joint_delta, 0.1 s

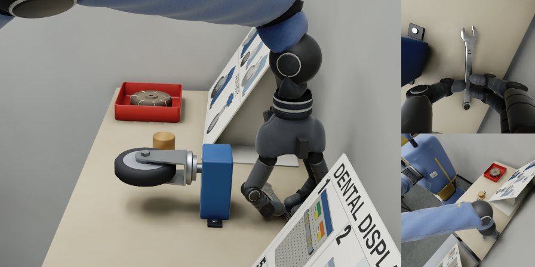R joints 122 27 -120 95 -71 24 140, 835 -145 10, 6 2 -100, 97 25 6, 5, tips 0 -15 159, 15 12 161, -15 12 161. Torso joints 443. Base. Camera 655 -967 494, 4 92 -39, 100 -2 4

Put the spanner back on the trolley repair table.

R495502501503503493504495t500507496i500494497m500491495 B500500500
